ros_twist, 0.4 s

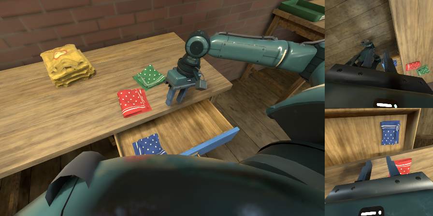R 399 -220 901, -2 29 -96, -14 95 29, 42. L 281 348 1094, 7 -5 -100, 83 -55 9, 29. Base. Head -25 52. Camera 98 -32 1306, 56 -26 -79, -42 -91 0

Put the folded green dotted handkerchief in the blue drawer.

right_twist: {linear: {x: 0.122, y: -0.033, z: 0.015}, angular: {x: -0.10, y: -0.06, z: 0.08}}
right_gripper: {position: 0.042}
left_twist: {linear: {x: 0.000, y: 0.000, z: 0.000}, angular: {x: 0.00, y: 0.00, z: 0.00}}
left_gripper: {position: 0.029}
cmd_vel: {linear: {x: 0.000, y: 0.000}, angular: {z: 0.000}}
head: {pan: 0.00, tilt: 0.00}
